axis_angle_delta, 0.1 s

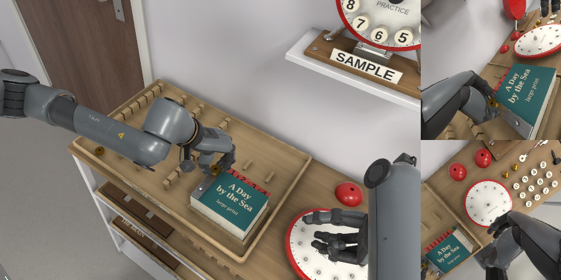R 534 -314 168, -28 81 -52, 16 -50 -85, 45, tips 17 16 123, 26 78 125, 6 78 124, -13 40 66. L 550 -53 102, 0 1 -100, -93 37 1, 18, tips 17 -29 123, 25 -63 125, 6 -63 125, -13 -41 60. Base. Camera 193 -340 727, 50 43 -75, 67 -74 2

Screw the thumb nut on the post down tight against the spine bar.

right position: 0.0 0.0 0.0; rotation: -0.19 -0.98 0.10 0.1; gripper: 4.5; thumb: 0.0 0.0 0.0; index: 0.0 0.0 0.0; middle: 0.0 0.0 0.0; ring: 0.0 0.0 0.0
left position: 0.0 0.0 -0.1; rotation: -0.02 0.02 -1.00 25.9; gripper: 0.2; thumb: 0.0 -0.8 -0.2; index: 0.0 0.5 -0.2; middle: 0.0 0.5 -0.2; ring: 0.0 0.0 -0.2
base: 0.0 0.0 0.0
